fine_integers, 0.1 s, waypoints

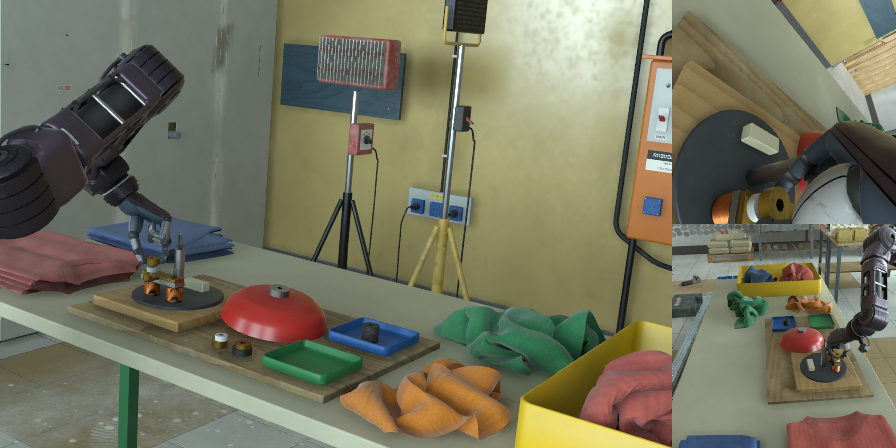R 502 5 104, -14 -23 -96, 85 -52 0, 13, tips 13 22 105, 12 57 106, 6 38 53, -9 36 47, -18 35 43. Base. Camera -644 -1062 505, 84 51 -20, 53 -84 7
50219,517,10406,26070,14637,-3517,1254,1306,2239,10452,1245,5692,10554,579,3814,5287,-853,3584,4686,-1820,3479,4287,0,0,0

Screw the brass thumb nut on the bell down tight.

50187,505,10452,19367,22055,-2665,1956,1220,1672,10450,1258,6032,10551,579,3817,5280,-863,3605,4654,-1789,3478,4290,33,0,0
